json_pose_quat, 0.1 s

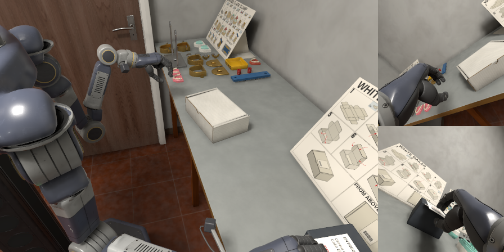R 470 -542 78, 77 -29 -57, 54 -20 82, 26, tips 15 26 124, 24 67 125, 6 67 125, -10 40 66, -21 39 59. L 495 214 147, 49 -7 -87, -86 11 -50, 26, tips 15 -26 125, 24 -67 125, 6 -67 125, -10 -40 66, -21 -39 60. Base. Camera 169 -624 598, 35 70 -62, 88 -47 -3
{"right": {"position": [0.470, -0.542, 0.078], "rotation": [0.379, 0.730, 0.504, 0.263], "gripper": 0.026, "thumb": [0.015, 0.026, 0.124], "index": [0.024, 0.067, 0.125], "middle": [0.006, 0.067, 0.125], "ring": [-0.010, 0.040, 0.066], "little": [-0.021, 0.039, 0.059]}, "left": {"position": [0.495, 0.214, 0.147], "rotation": [0.169, -0.638, 0.726, -0.195], "gripper": 0.026, "thumb": [0.015, -0.026, 0.125], "index": [0.024, -0.067, 0.125], "middle": [0.006, -0.067, 0.125], "ring": [-0.010, -0.040, 0.066], "little": [-0.021, -0.039, 0.060]}, "base": [0.000, 0.000, 0.000]}

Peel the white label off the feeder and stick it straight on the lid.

{"right": {"position": [0.469, -0.542, 0.078], "gripper": 0.019, "thumb": [0.015, 0.031, 0.124], "index": [0.024, 0.064, 0.125], "middle": [0.006, 0.063, 0.125], "little": [-0.021, 0.039, 0.060]}}
